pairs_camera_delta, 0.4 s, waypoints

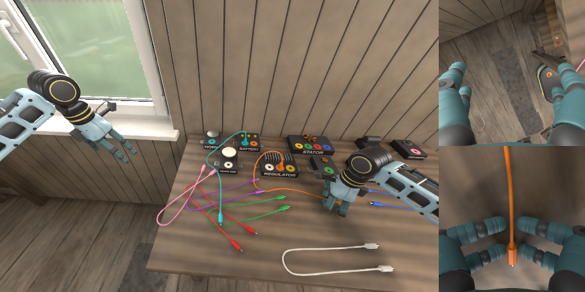R 381 199 577, -3 73 69, 45 -60 66, 10, tips 19 -13 109, 19 13 109, -19 14 108, -19 -14 108. L -340 10 530, 7 62 78, 91 29 -31, 112, tips 19 66 131, 19 -66 131, -19 -66 131, -19 66 131. Base. Camera 528, 0 -74 -68

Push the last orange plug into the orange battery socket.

R: position x=+0 y=+4 z=+3 rotation rx=-0.1 ry=-0.3 rz=+0.2 grip=-10 thumb thumb_x=+0 thumb_y=+8 thumb_z=+0 index index_x=+0 index_y=-7 index_z=+0 middle middle_x=+0 middle_y=+1 middle_z=+1 ring ring_x=+0 ring_y=-1 ring_z=+1 | L: position x=+1 y=+0 z=+0 rotation rx=+0.3 ry=+0.1 rz=+0.9 index index_x=+0 index_y=+0 index_z=+0 middle middle_x=+0 middle_y=+0 middle_z=+0 | base forward=+0 left=-1 turn_left=+0.0
